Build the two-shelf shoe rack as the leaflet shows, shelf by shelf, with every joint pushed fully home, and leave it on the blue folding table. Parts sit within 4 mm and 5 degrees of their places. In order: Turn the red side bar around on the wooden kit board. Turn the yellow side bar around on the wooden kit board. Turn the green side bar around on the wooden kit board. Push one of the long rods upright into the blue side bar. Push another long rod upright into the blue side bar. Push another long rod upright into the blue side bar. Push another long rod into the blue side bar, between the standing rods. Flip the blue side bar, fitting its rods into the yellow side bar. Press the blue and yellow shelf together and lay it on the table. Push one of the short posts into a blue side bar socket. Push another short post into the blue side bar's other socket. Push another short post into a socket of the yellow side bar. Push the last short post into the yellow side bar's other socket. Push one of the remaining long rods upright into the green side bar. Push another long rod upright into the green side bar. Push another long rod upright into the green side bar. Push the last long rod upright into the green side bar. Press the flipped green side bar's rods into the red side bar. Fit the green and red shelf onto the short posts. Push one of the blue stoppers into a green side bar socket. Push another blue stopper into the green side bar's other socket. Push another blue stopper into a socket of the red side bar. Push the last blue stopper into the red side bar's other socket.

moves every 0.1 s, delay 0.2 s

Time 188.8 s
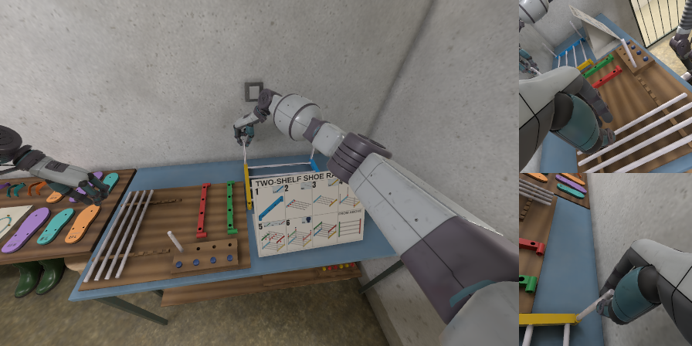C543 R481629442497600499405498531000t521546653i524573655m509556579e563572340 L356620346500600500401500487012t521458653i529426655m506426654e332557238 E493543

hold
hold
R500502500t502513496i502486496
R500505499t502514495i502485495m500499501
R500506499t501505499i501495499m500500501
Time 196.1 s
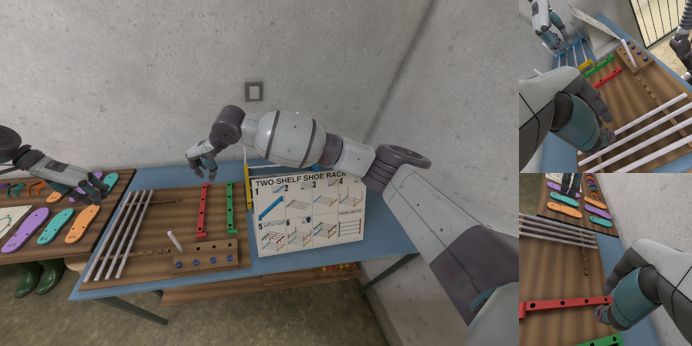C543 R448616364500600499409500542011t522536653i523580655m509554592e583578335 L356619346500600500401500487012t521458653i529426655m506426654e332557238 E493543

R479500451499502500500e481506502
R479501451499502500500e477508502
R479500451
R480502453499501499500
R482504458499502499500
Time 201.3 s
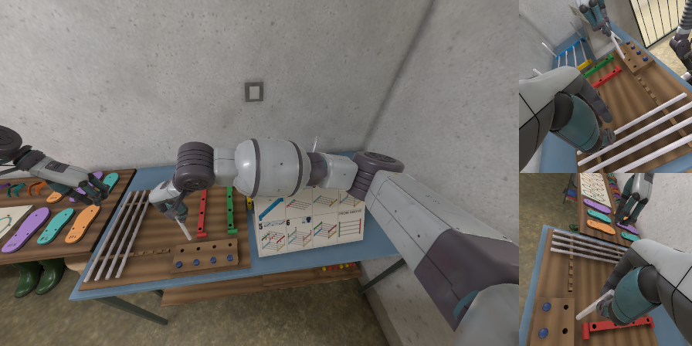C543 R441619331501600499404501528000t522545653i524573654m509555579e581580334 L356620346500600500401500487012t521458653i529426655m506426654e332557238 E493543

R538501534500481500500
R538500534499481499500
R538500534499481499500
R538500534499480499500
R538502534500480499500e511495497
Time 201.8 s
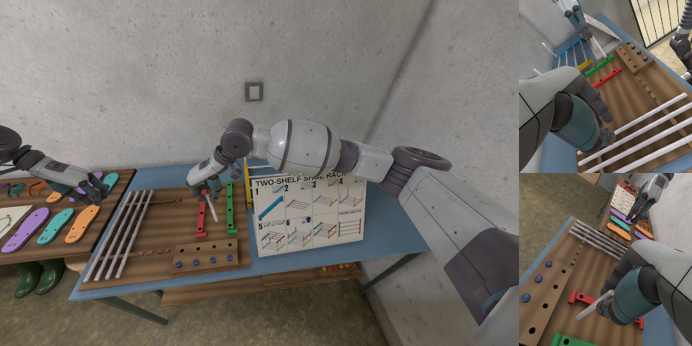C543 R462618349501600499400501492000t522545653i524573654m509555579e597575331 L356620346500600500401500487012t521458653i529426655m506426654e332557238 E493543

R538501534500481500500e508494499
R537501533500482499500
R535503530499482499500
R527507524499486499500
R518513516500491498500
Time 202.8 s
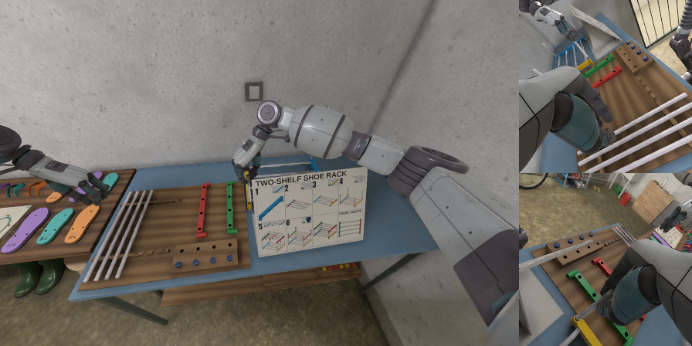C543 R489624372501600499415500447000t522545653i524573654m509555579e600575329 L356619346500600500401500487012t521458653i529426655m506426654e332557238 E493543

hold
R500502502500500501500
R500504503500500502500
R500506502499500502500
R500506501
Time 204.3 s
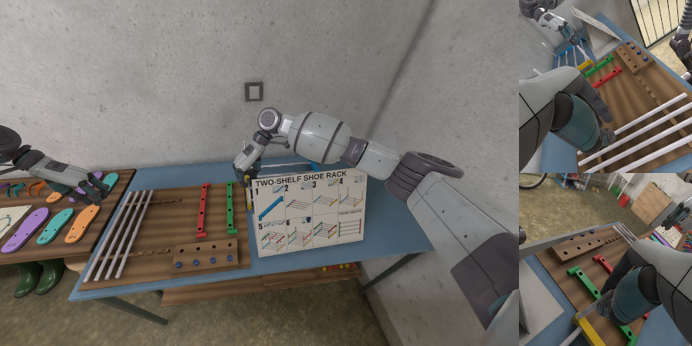C543 R489629374499600498415498447000t522545653i524573654m509555579e600578329 L356620346500600500401500487012t521458653i529426655m506426654e332557238 E493543

R500502500t502512496i502487496
R500504500t502513496i502486496m500500501
R500506500t501504499i501495499m500500501
R500505500t500499500i500501500m500500499
R500503500m500500499
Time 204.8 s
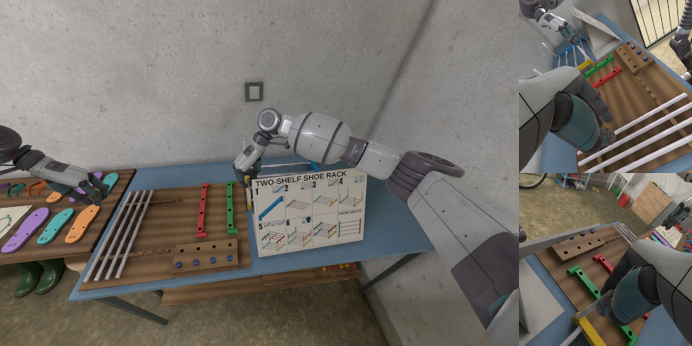C543 R489630374499600498415498447000t522545653i524572655m509555580e600579328 L356620346500600500401500487012t521458653i529426655m506426654e332557238 E493543

R500500500t500499500i500501500
R500494500t500499500i500501500
R500487500t500498500i500502500
R500480500t500498500i499503500
R500477500t500498500i499502500m500500502
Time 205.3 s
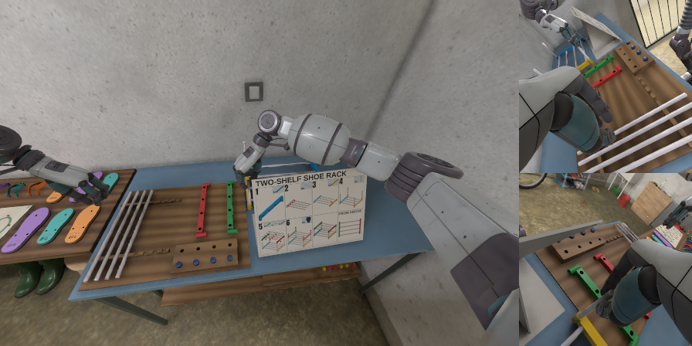C543 R489630374499600498415498447002t521543653i525575655m509555579e600578328 L356620346500600500401500487012t521458653i529426655m506426654e332557238 E493543

R500480499t500497500m500499507
R499486499m500498508e501492502
R499493500t500498500m500500505e501494502
Ri500501500m500500503
Rm500500503
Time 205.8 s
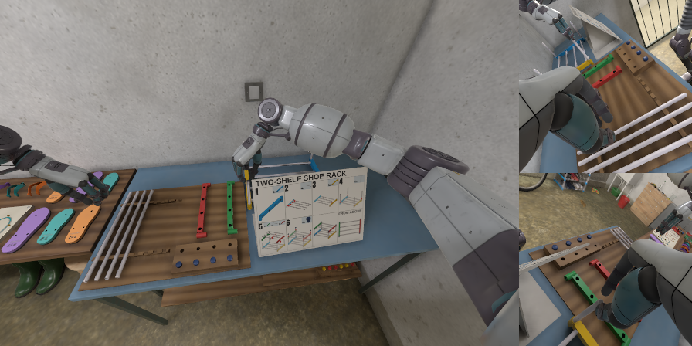C543 R489620373499600498415498447005t521539653i524577655m509553586e600574330 L356620346500600500401500487012t521458653i529426655m506426654e332557238 E493543

Rt500501500i500499500m499500506
Rt500504500i500496500
hold
Rt500504500i500495500
Rt500503500i501495500
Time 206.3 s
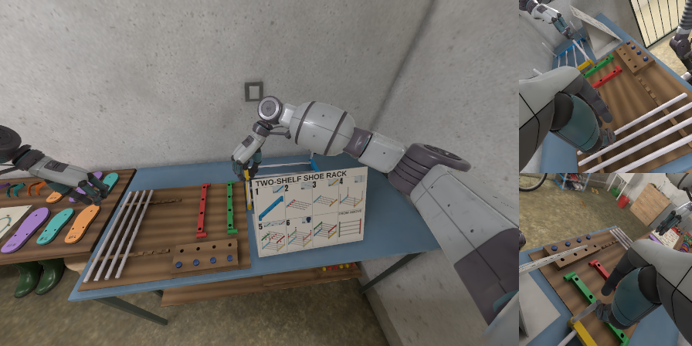C543 R489620373499600498415498447003t521541653i524576655m508554592e600574330 L356619346500600500401500487012t521458653i529426655m506426654e332557238 E493543

Rt500503500i501495500
Rt500503500i501495500
Rt500503500i500495500
Rt500503500i500495500
Rt500503500
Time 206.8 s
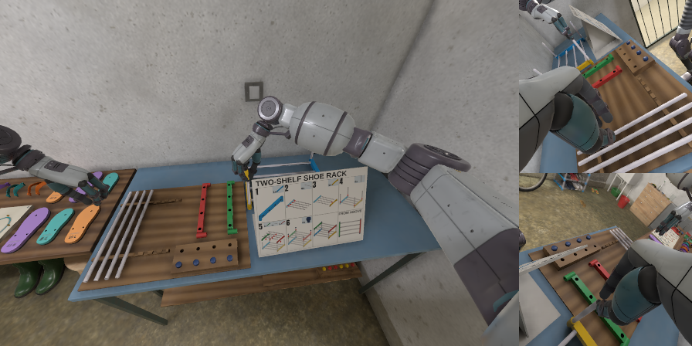C543 R489620373499600498415498447000t522546653i525569655m508554593e600574330 L356619346500600500401500487012t521458653i529426655m506426654e332557238 E493543

Rt500504501
Rt500504500
Rt500505498i501494498
Rt500502499i500497499m500500499
Rt500503499i501496499
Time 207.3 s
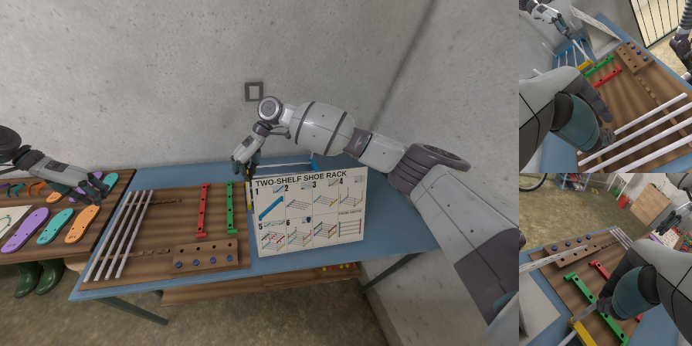C543 R489620373499600498415498447000t521549653i525565655m508554593e600574330 L356619346500600500401500487012t521458653i529426655m506426654e332557238 E493543

Rt500505499i501496499m500500497
R500503500m501500496
R500506500t500504499
R500507500t500503499i500497499m500500498
R500507500t500502499i500498499
R500507500m500500501
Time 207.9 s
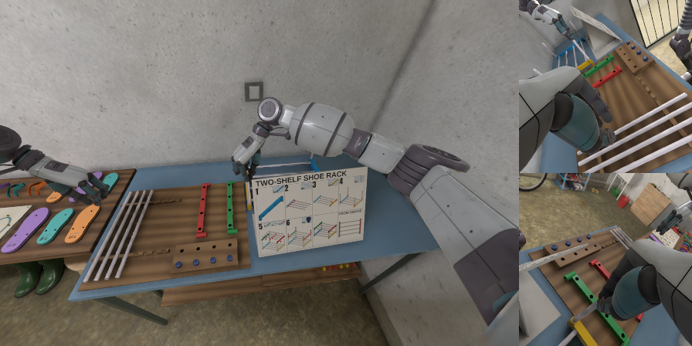C543 R489621373499600498415498447000t521549654i525565655m509554588e600575329 L356619346500600500401500487012t521458653i529426655m506426654e332557238 E493543

R500509500t501507498i502493498
R501511501t501509498i501493498
R501512501
R501513501
R501514501
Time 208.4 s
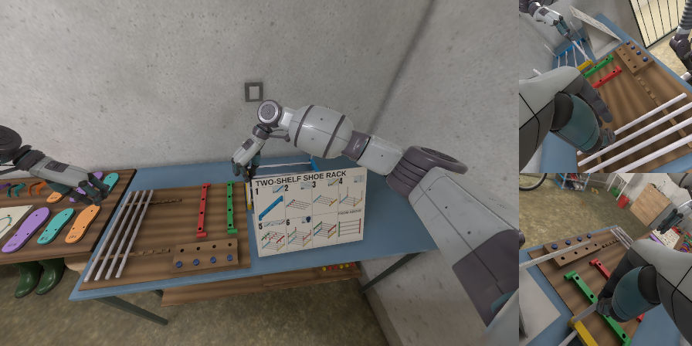C543 R488623374499600498415498447000t521547654i526562654m509554589e600576330 L356620347500600500401500487012t521458653i529426655m506426654e332557239 E493543

hold
hold
R501514501
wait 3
R502512502 L504506502
R502509502 L510514501
R501503502 L519527498
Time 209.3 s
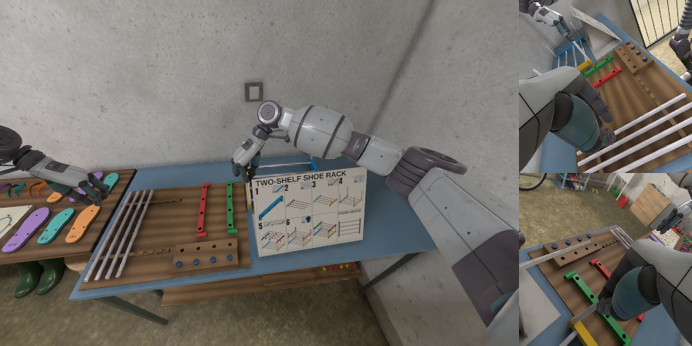C543 R488623374499600498415498447000t521547654i525562654m509554589e600576330 L357620347500600500401500487012t521458653i529426655m506426654e332557239 E493543

R501494502 L527536496
R501479501 L531542495
R501462500t500503499i500499500e502481504 L531542495
R500453499m500500502e502476505 L525544494
R500452499500502501500t500504499e502477505 L517545494
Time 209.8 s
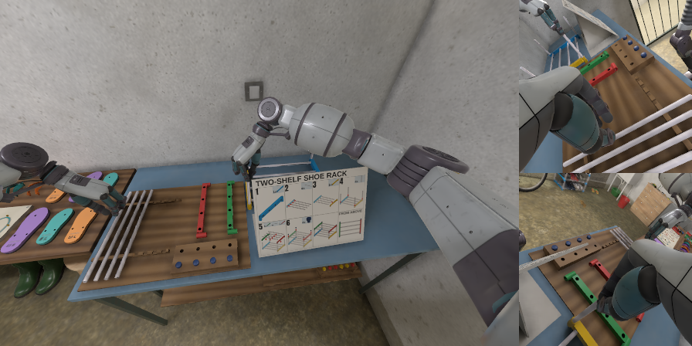C543 R489616373499600498415498447000t521548654i525563655m509554589e601571330 L369637344500600500401500488012t521458653i529426655m506426654e333562237 E493544

R501458500500505501500 L509536497
R503466501499509502500t501506498i501497499 L503523500
R504477500499513503500t501504499i500499500 L500511500
R505485500500517504500t501503499i499500500m500500501
R506487500500518505500i500501500
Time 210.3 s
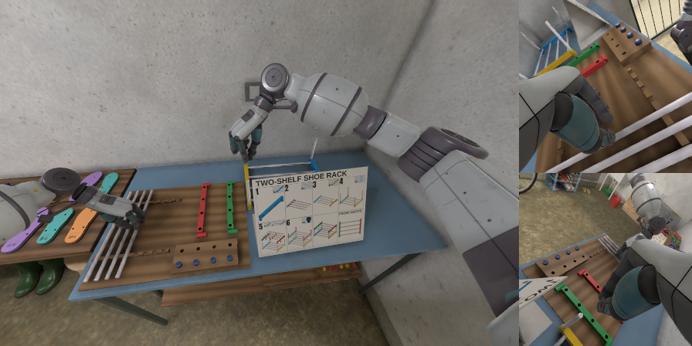C543 R489594374497600498410497456000t521548654i525564655m509554591e605563330 L376655343500600500401500488012t521458653i529426655m506426654e334568239 E493543

R506487500500518505500t500504499i500499500e525496486
R505488500500518505500m500500499e525494486
R505487500501518505500t500503499
R505488499500518504500t501504499i501497499
R505486500500518504500t501505499i501496499m500500497
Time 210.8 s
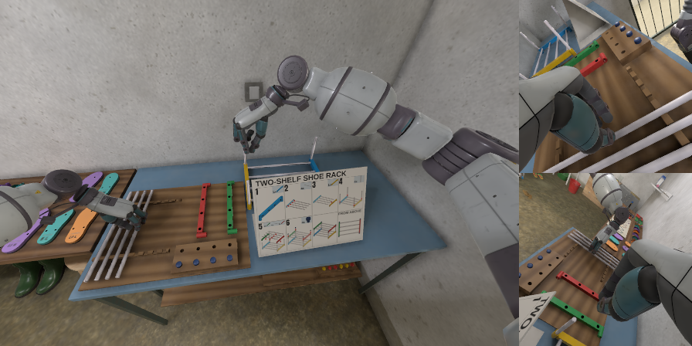C543 R492586374489599501401489488000t521549654i525565655m509554591e618561324 L375655343500600500401500487012t521458653i529426655m506426654e334568240 E493543

R505486500501518505500m500500497
R505488499501518505500t501504499m500500497
R505487500501518505500t500502499i500498499
R505487500500518505500t500501499m500500501
R505487500500518504500i500499500m500500502
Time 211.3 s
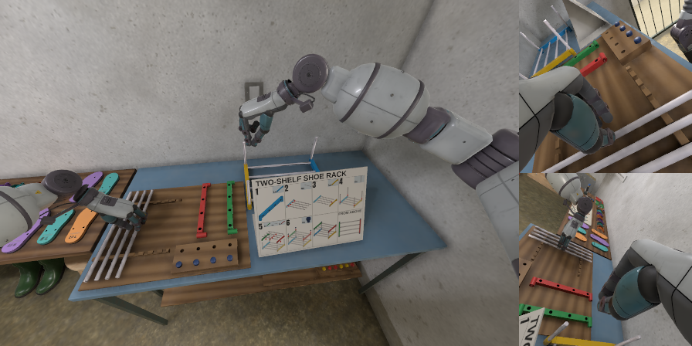C543 R494579374483598507404482522000t521549654i525565655m509554588e627558317 L375655343500600500401500488012t521458653i529426655m506426654e334568240 E493543

R505487500501518504500t501502499i500502500m500500503
R504487499501517504500t501503499m500500503e511492492
R504488499500516504500i500501500e508492494
R503491500500512503500
R502496500500508502500
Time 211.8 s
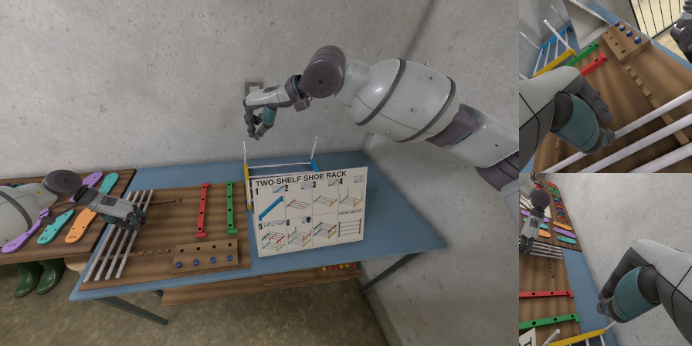C543 R497572374479597514418474552000t521547653i526563655m509554591e633554313 L375655343500600500401500488012t521458653i529426655m506426654e334568240 E493543

hold
Rm500500499
hold
hold
Rt500501499i500504501
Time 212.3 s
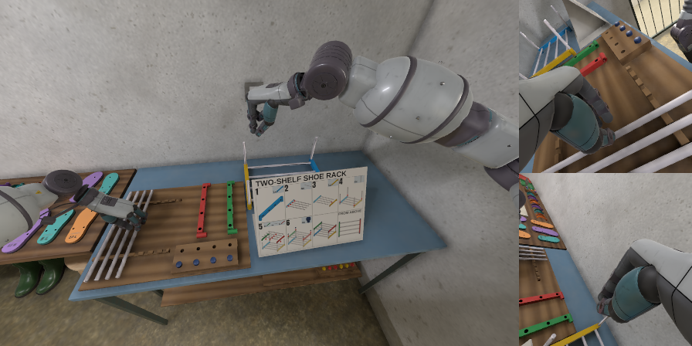C543 R497570374478596517424472559000t521546654i526563654m509554590e634554312 L375656343500600500401500488012t521458653i529426655m506426654e334568240 E493543

Rt514503500i498525504m499500507
Rt543524489i498563500m498512538
Rt558543472i504596480m496563564
Rt547558454i508589466m498618540
Rt512561446i511557464m499617502
Rt493544460i510525477
Rt488524479i506508491m501523484
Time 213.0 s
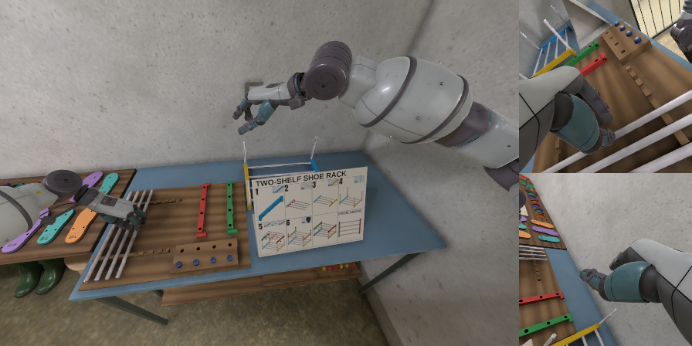C543 R497570374478596516424472559036t584594621i530662635m505638656e634554312 L375656343500600500401500488012t521458653i529426655m506426654e334568240 E493543

R500500500t495508492i503503497m501511489
Rt498503498m500508492
Rt499500501 L498503500
Rt499499503i500499500 L496506500501500500500
Rt499500502m500501499 L496509500
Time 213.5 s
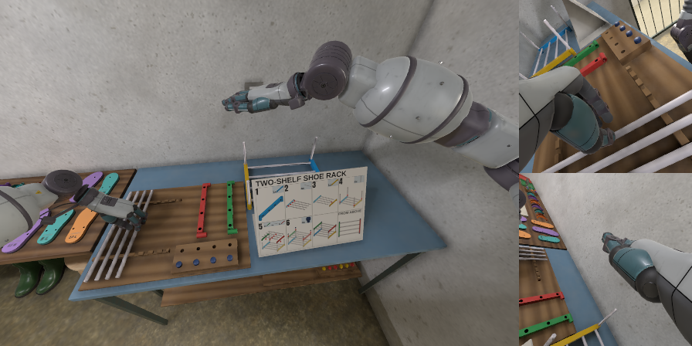C543 R497570374478596516424472559034t573629590i537678619m506688627e634554312 L375656343500600500401500488012t521458653i529426655m506426654e334568240 E493543

L496511500
L498512500
L499512500
L500509500
L500506500
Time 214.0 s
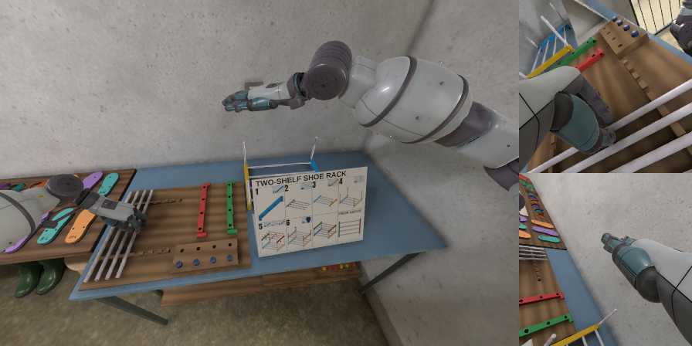C543 R497570374478596516424472559035t573628592i537677619m506690626e634554312 L374661343500600501401500488012t521458653i529426655m506426654e335570240 E493543

Lt500501500
hold
Lt500501500i500503500m500502500
Li500506500m500505500
Li500504500
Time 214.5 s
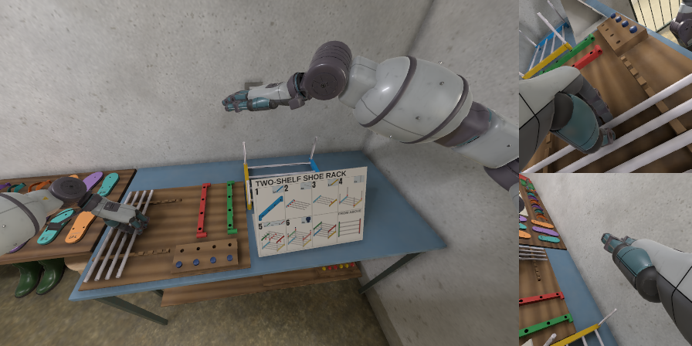C543 R497570374478596516424472559035t573628592i537677619m506690626e634554312 L374663343500600501401500488011t521457653i529426655m506426654e335571241 E493543

Lt501495499i500503498m500501499
Lt501488497i500506497m500501498
Lt502483495i500509496m501503498
hold
Li500511496m500505498
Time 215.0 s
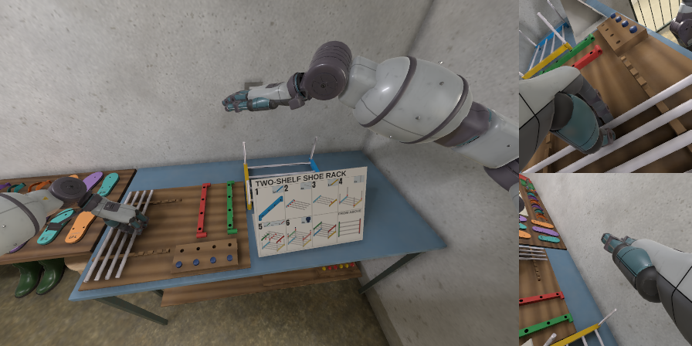C543 R497570374478596516424472559035t573628592i537677619m506690626e634554312 L374663343500600501401500488008t521456653i530428655m505427654e335571241 E493543

hold
Lm500505498
hold
L500499500
L500493500
L500485500501500500500
L500475499504500500500
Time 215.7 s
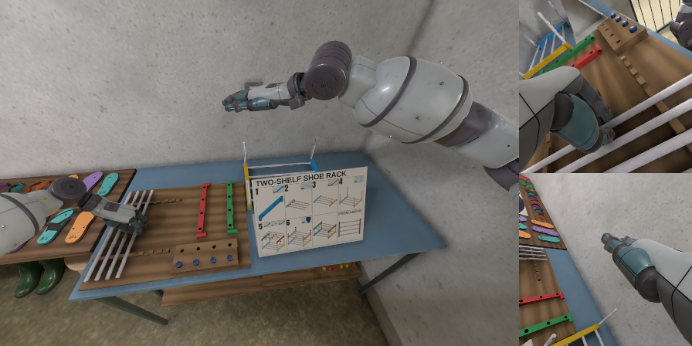C543 R497570374478596516424472559035t573628592i537677619m506690626e634554312 L374663343500600501401500487007t521455653i530428654m506427654e335570240 E493543

L500469498507501500500
L500470497511501500500
L501474497515501500500
L500478496518502501500
L500478497519502500500
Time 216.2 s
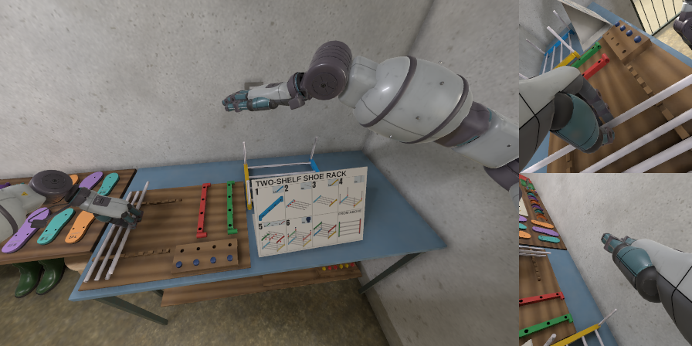C543 R497570374478596516424472559035t573628592i537677619m506690626e634554312 L374649343500599514401501488007t521455653i530428654m506427654e331562230 E493543

L500479497519502500500
L500480496519502500500
L500480496519502500500
L499479497519502500500
L499480497519502500500
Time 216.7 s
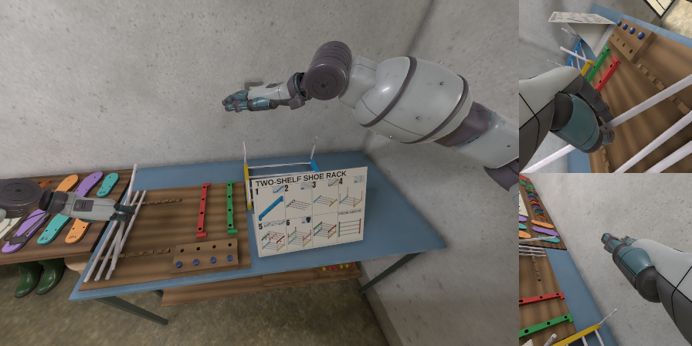C543 R497570374478596516424472559035t573628592i537677619m506690626e634554312 L374637342499588547400503493007t521455653i530428654m506427654e328551214 E493543

L501481498518502500500
L504482500518503500500
L508483504517504499500
L518487512515506498500
L530492520514508498500
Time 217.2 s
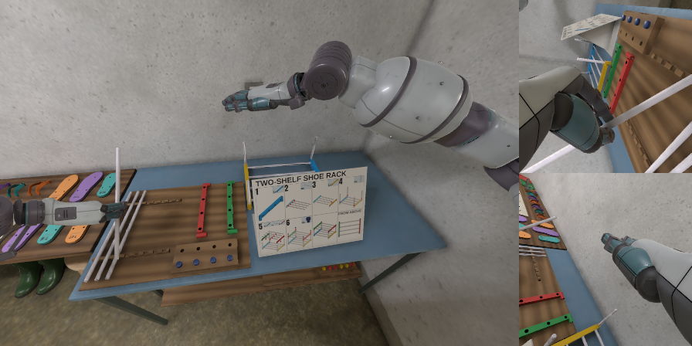C543 R497570374478596516424472559035t573628592i537677619m506690626e634554312 L375625343502567574400504499007t521455653i530428654m506427654e328542205 E493543

L538495526513509498500
L541495529511510497500
L543495529511510497500e502527531
L544495529511510497500
L544494529511511497500
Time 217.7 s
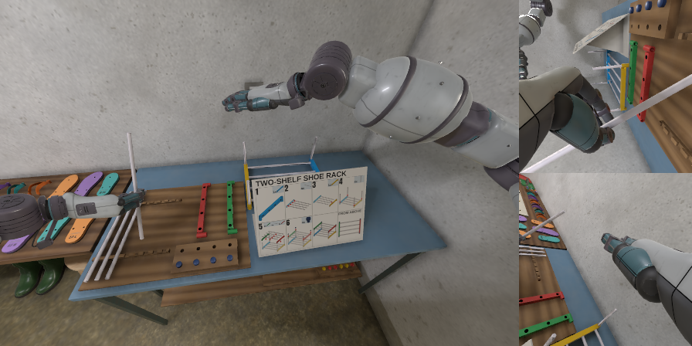C543 R497570374478596516424472559035t573628592i537677619m506690626e634554312 L394620355517548586401507516007t521455653i530428654m506427654e329554217 E493543

L543495529511511497500
L543497529511510497500
L542496529511510497500
L543495529511510497500
L543495530511510497500
